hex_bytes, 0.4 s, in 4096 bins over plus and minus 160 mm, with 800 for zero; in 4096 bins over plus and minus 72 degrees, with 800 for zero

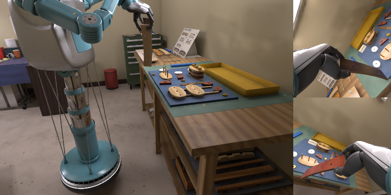R -13 55 1037, 16 97 19, 98 -14 -10, 36, tips 16 21 124, 22 80 125, 5 65 122. L -2 24 1349, 15 95 28, -99 15 0, 37, tips 15 -19 124, 21 -78 125, 5 -64 122. Base. Camera 1266, -2 41 91, 100 5 0

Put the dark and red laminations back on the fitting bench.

87A7FC81D7FC8578B9C6B8008008008008008008008008007FA7FC8047FD8037FCC48800800800800800800800800800800800800
